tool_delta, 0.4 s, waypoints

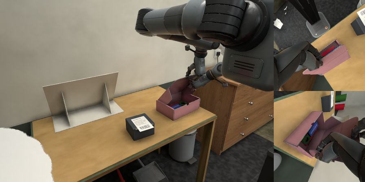R 346 446 1001, -14 67 73, -93 15 -33, 1, tips 16 35 124, 24 53 124, 6 52 124, -14 43 57. L 286 338 926, -39 71 58, -40 -70 59, 0, tips 17 -40 123, 24 -54 124, 6 -54 124, -13 -42 57. Base. Camera 592, -1 41 91, 100 3 0

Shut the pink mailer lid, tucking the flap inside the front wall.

R500477468500500500510t500495499i501508500m500509500r500500502 L500500501499500500501t504473487i499514494m500516492r500501501 B500500500
